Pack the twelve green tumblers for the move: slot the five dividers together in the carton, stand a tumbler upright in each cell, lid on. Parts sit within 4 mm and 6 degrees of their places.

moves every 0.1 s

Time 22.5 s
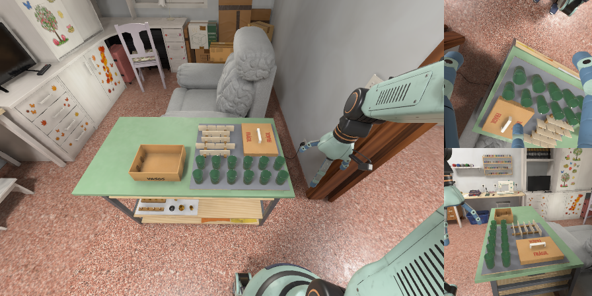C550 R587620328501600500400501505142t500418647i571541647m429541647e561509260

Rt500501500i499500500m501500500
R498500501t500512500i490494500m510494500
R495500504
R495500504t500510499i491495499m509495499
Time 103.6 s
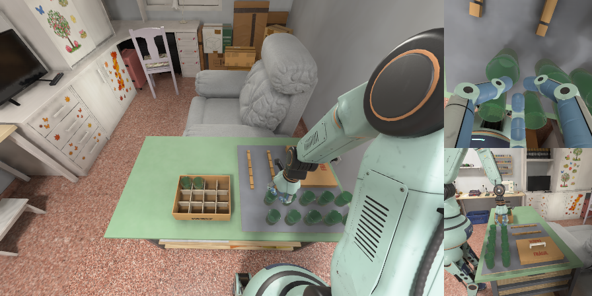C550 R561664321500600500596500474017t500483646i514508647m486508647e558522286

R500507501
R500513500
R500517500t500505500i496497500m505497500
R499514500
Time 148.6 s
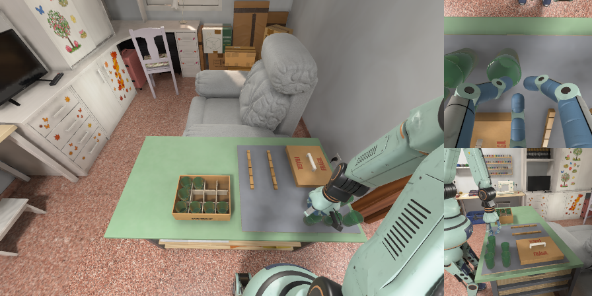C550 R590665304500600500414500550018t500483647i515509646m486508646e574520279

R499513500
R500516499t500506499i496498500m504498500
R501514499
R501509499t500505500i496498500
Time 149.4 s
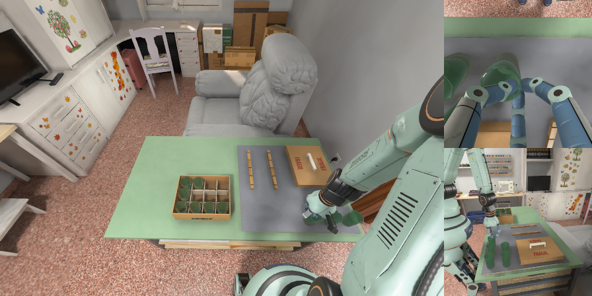C550 R590671304500600500414500550004t500492647i509506647m491506647e577525285

Rt500513492i483490488m516490488
Rt500522485i473484477m526484478
R500499500t500524483i473483475m528483475
R500494500i478482478m525483477
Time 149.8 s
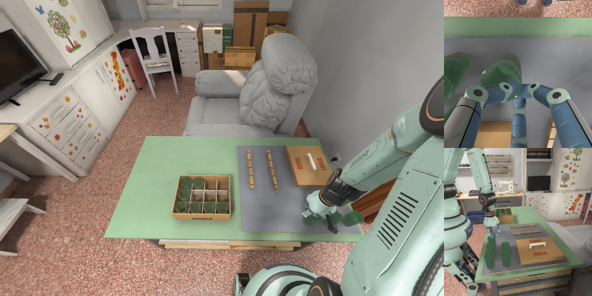C550 R590671304500600500414500550000t500493645i501506643m495505644e577525284

R500487500i481481481
R500474500m524482478
R498461500i482481482
R493457501
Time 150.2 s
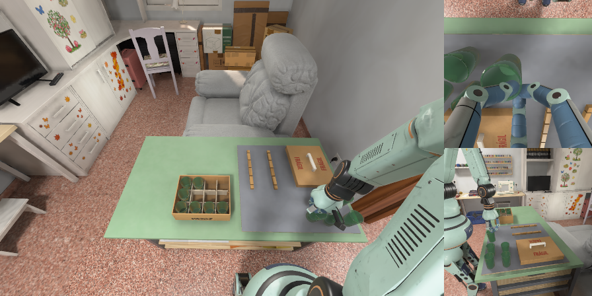C550 R589660304500600500414500550000t500493645i501506643m495505644e572517275

R485459504i483480482
R470472509499500500500
R457486512499499499500
R450495513499499499500i484479482m523482478
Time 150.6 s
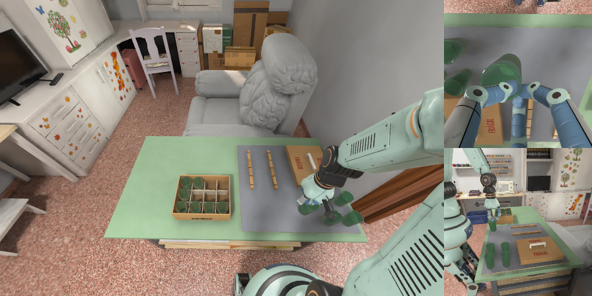C550 R575647308502600500413502550000t500493646i501505643m495504644e562511264

R448499513499500499500
R448500514
R447501514499500500500t499524482i485479483
R447501513499500500500
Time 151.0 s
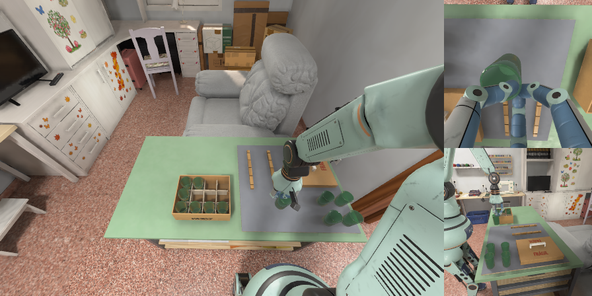C550 R552647314504600498413504550000t500492645i501505643m495504644e553511267

R447501514499500500500
R448501514499500500500t499525483i486479484m522482479
R448501513499500500500
R448501513499500500500t499525482i487478484
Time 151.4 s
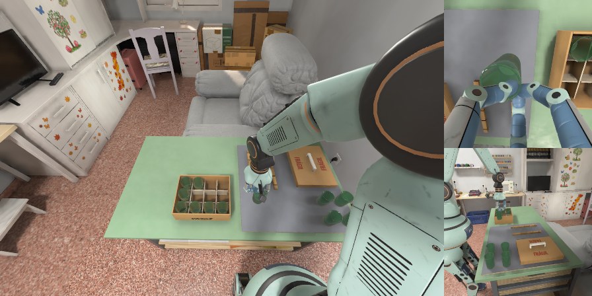C550 R530647319506600497414506550000t500492645i501505643m495504644e544514272

R447501514499500500500
R447502514499500500500
R448502513499500499500t499525482i488478485
R452504512
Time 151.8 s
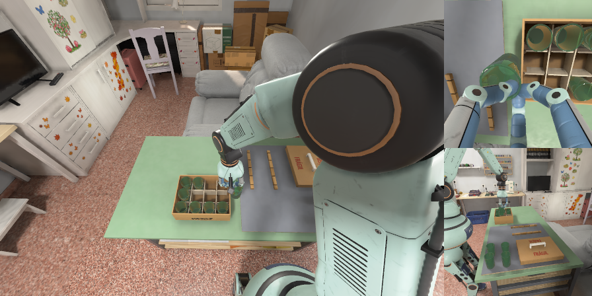C550 R507647325508600496414509550000t500492645i502505643m495504644e533519278

R458505511t499525482i489478486m521482480
R471506507t499526482
R484507504t499526482i490477486
Rt499526481
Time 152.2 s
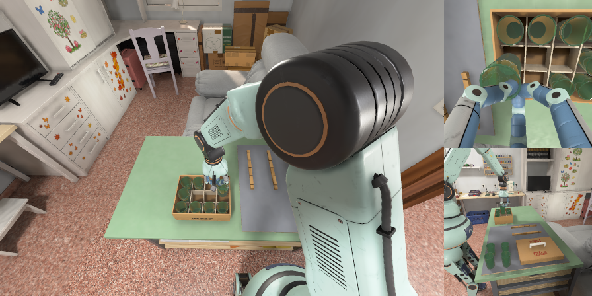C550 R496650328508600496414509550000t500492645i502505643m495504644e525524282

R499502500t499526481i491477486
R500500500t499526481
Rt499526481i492476487m520482481
Rt498526481
R501505501t498526481
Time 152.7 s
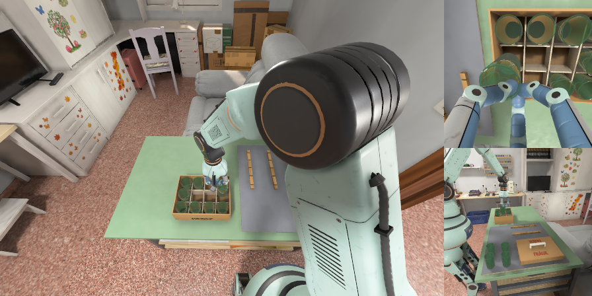C550 R496650328507600496414508550000t500492645i502504643m495503644e525524282

R501511501t498527481i492476487
R501521501t498527481
R501530502t498527481i493477488
R501534501t498527481
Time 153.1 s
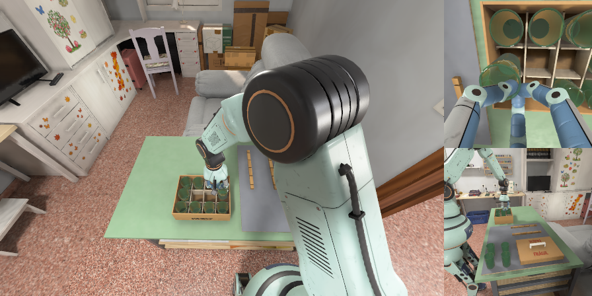C550 R497661329507600496414508550000t500492645i502504643m495503644e523529287

R501533500t498527480
R501525500t498527480
R500518500t498527480m519482481
R500512500t498527480
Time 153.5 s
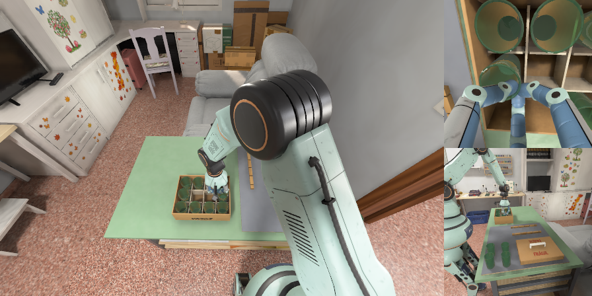C550 R497671329507600496414508550000t500492645i502504643m495503644e519536293

R500508500t499521486i492484491m516487487
R500504500t500508496i498495498m505495496
Rt500499500i501500500m499500500
Rt500497500i503501500m497501500
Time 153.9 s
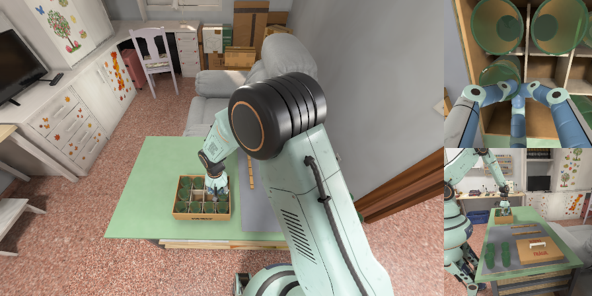C550 R497673329507600496414508550000t500490646i503505644m494504645e519537294

Rt500497500i503501500m498501500
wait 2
Ri501501500m499501500
Rt500499501i504501502m497501501
Ri505501502m497502501
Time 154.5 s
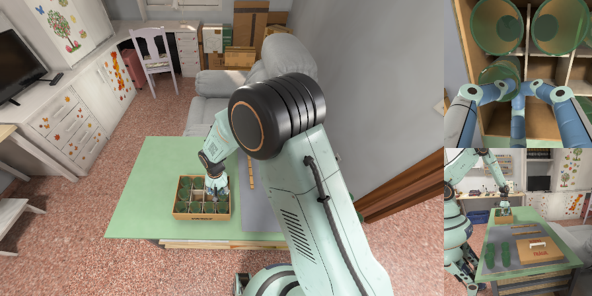C550 R497673329507600496414508550006t500487646i507507644m491506645e519537294

Rt500499500i505501502
R500499500t500496500i506502501m496502501
R500494500m496502501
R500487500
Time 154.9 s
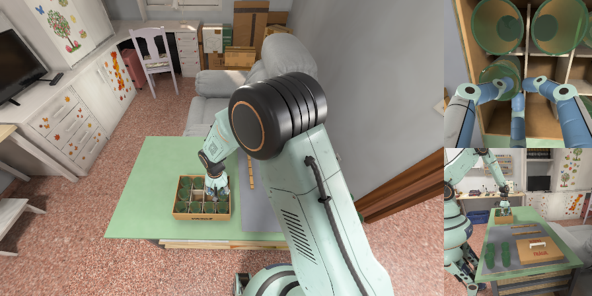C550 R497672329507600496414508550015t500484647i513508646m487508646e519536293

R502479500
R506474499
R519478498500497501500
R533487498500494501500
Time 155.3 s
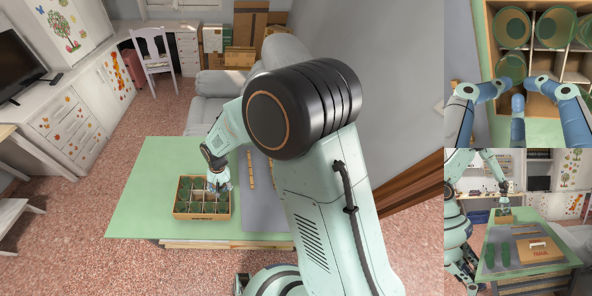C550 R499663329507600496413508549018t500483647i514509646m485509647e524530288

R545494497500491501500
R551497497500489501500
R554499496500489501500
R554500496500489500500
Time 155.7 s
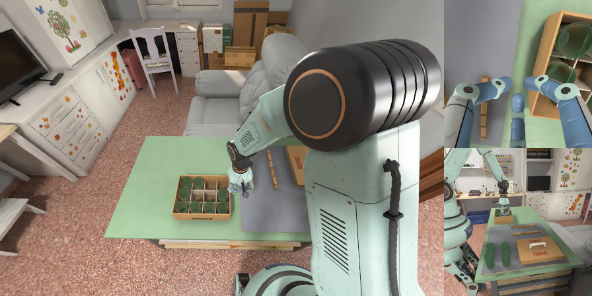C550 R519661327505600497407506536018t500483647i514509646m485509647e536524287

R553500496500489500500
R553500496500489500500
R554500497501489500500
R554500497501490501500
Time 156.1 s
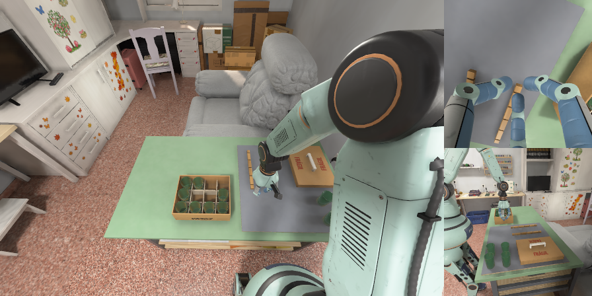C550 R545661325504600498402504518018t500483647i514509646m485509647e548522286

R554500496500490501500
R555500496500489500500
R553500497500489500500
R554500496501489500500
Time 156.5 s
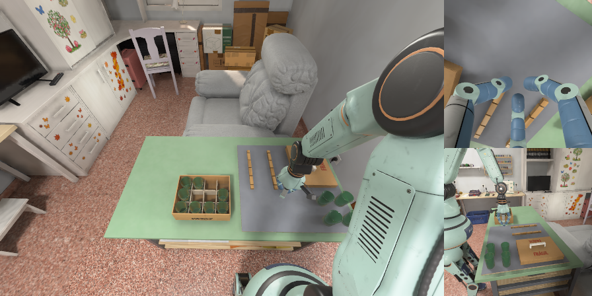C550 R566661324502600499400502505018t500483647i514509646m485509647e561521285

R554500496501489500500
R553500497500489500500
R550501497500487500500
R547502497500485501500
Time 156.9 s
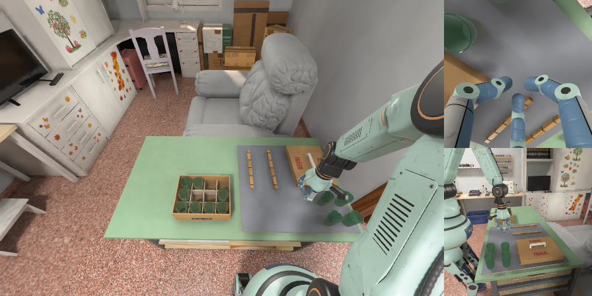C550 R589661322501600500401501488018t500483647i514509646m485509647e573523283

R544503497500489501500
R540504498501494500500
R528505498
R516506499
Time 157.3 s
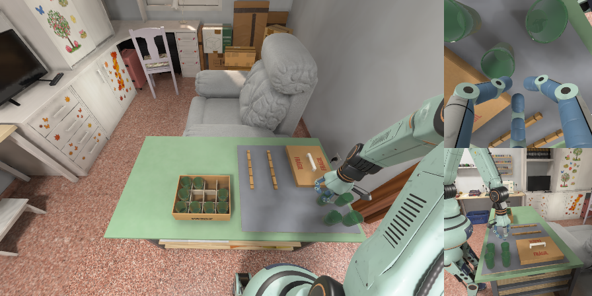C550 R608662321499600500403499474018t500483647i514509646m485509647e583526283

R507504500
hold
hold
hold
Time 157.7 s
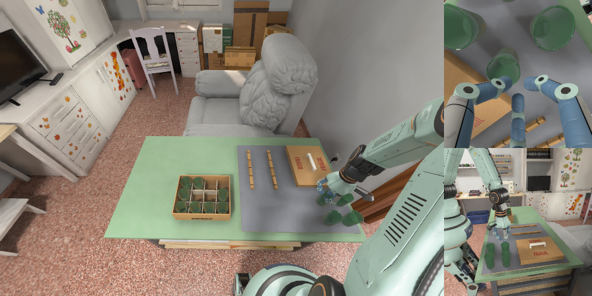C550 R610663321500600500403500474018t500483647i514509646m485509647e584527284

R500504500
R500508499
R500513499
R500516499t500505500i497498500m505497500
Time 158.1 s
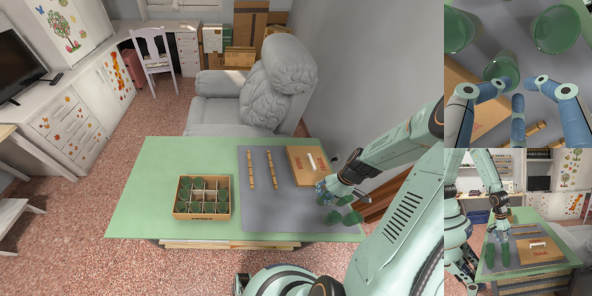C550 R610668320500600500403500474018t500483647i514509646m485508647e585529286

R501513500
R501509500t500505500i497498500m505497500
R501504500t500505500i496498500m505497500
Rt500505500i496498500m505497500
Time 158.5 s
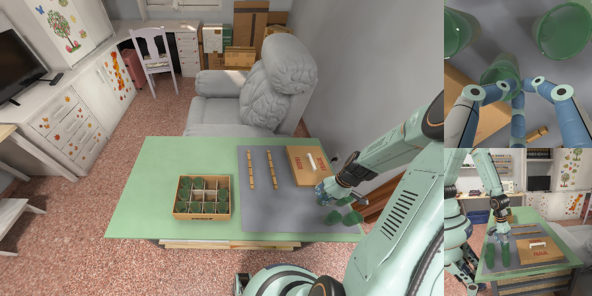C550 R611671320500600500403500474006t500490647i510506646m491505647e587531288

Rt500505500i496498500m503498499
Rt500500499i496497500m500500499
Rt500502499i500499500m503498499
Rt500512494i488492492m515491491
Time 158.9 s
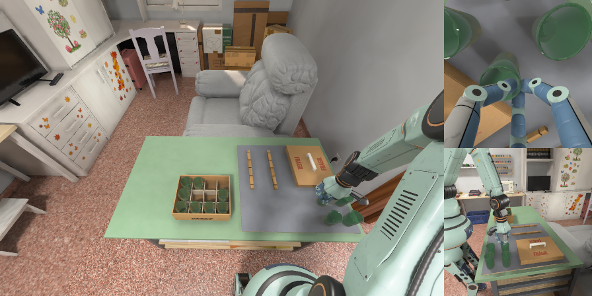C550 R611671320500600500403500474003t500490647i508505647m492505647e587531288

R500499500t500522487i478487482m526484480
R500493500t500527482i471483474m531481472
R500485500
R500471500i476483477m526480475
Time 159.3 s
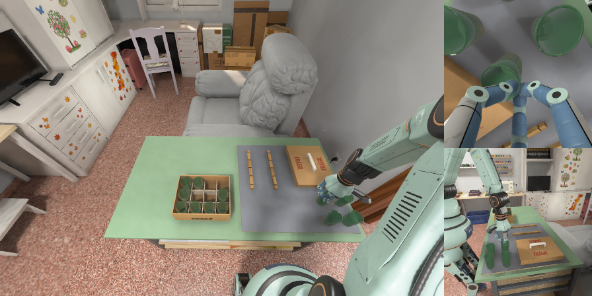C550 R611666320500600500403500474000t500493646i503505644m497505646e586529286

R498459500
R490455502
R479460504
R464475506500500499500
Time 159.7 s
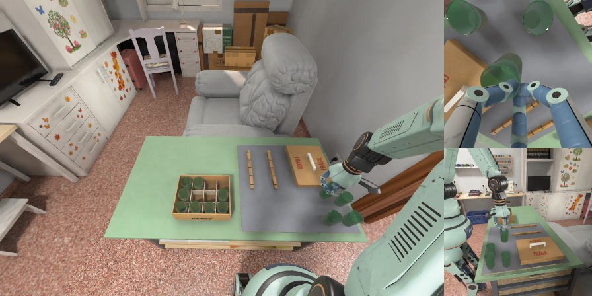C550 R604649321500600501403501475000t500492646i503505644m496504646e577519276

R451489508
R445497508500500499500
R444498509
R444499509500500499500
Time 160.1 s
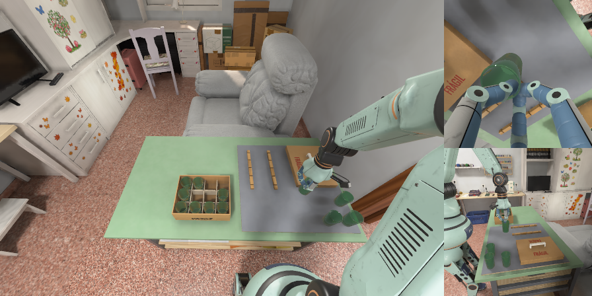C550 R584647324502600501403503475000t500492646i503505644m496504646e565516274

R445500508m525480475
R445500508500500500500
R445500508500500500500
R445501509500500500500
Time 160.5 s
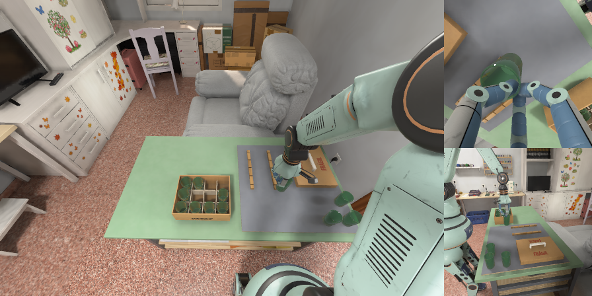C550 R557647329505600501403505475000t500492646i503505644m496504646e555515275

R444500509500500500500m525479476
R444500509500500500500
R444500509500500499500
R444501509
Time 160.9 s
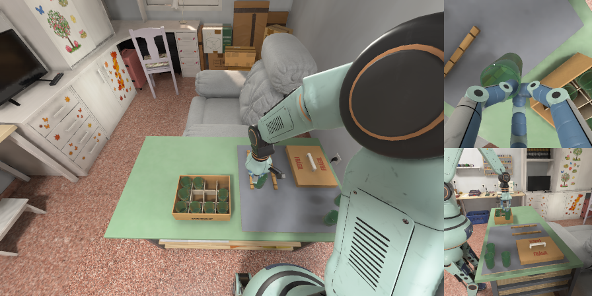C550 R532647333507600501403507475000t500492646i502505644m496504646e544517278

R444500508501500500500
R445500508501500500500
R445501508500500499500
R448503508
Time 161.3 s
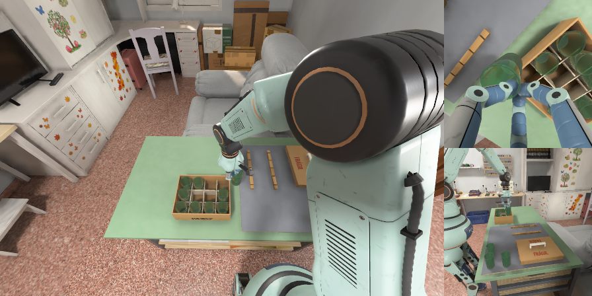C550 R511647336508600502404508475000t500492646i502505644m496504646e533522282

R454505508t501526482m524478476
R468506505
R483507502
R493504501
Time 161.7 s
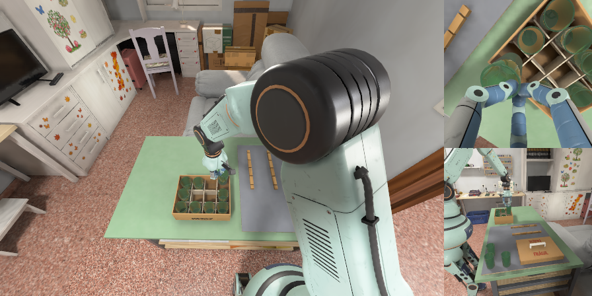C550 R496650338508600502404509475000t500492646i502505644m496504646e525527285

R498501501501499500500
hold
R501500499500500500500t501526482m523478477
hold
